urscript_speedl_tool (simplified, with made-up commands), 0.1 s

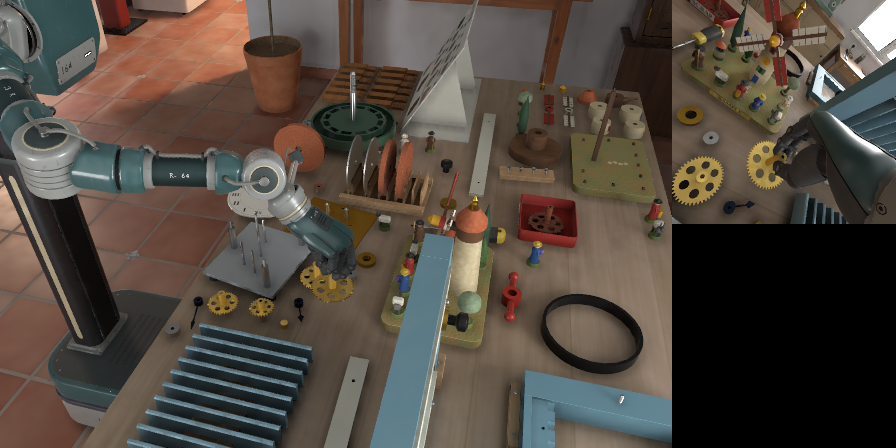R -20 705 765, 0 100 -1, 96 0 -27, 5, tips 14 35 124, 24 55 125, 6 55 125, -10 42 57, -22 42 52. Base. Camera 1622, -1 62 79, 100 2 0

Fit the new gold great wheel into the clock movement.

speedl(in_tool([0.061, -0.067, -0.131, 0.03, 0.03, -0.36]), a=5)
rq_move(255)
set_thumb([0.000, 0.000, 0.000])
set_index([0.000, 0.000, 0.000])
set_middle([0.000, 0.000, 0.000])
set_ring([0.000, 0.000, 0.000])
set_little([0.000, 0.000, 0.000])
set_base([0.000, 0.000, 0.00])
